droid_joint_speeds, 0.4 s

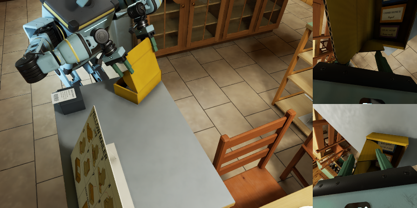R joints 131 48 -85 118 -100 80 -35, 523 -165 185, 49 16 -86, -82 -26 -51, 58. L joints 139 28 -93 114 80 -81 -12, 510 54 188, 51 -10 -86, -84 14 -52, 58. Torso joints 398. Base. Camera 1200 -835 946, -41 56 -72, 81 59 -1

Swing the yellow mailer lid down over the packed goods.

[-0.10, 0.13, -0.07, 0.38, 0.00, 0.05, 0.22, 0.48, -0.12, -0.01, -0.03, 0.32, 0.01, -0.05, 0.31, 0.47, 0.002, 0.000, 0.000, 0.000]
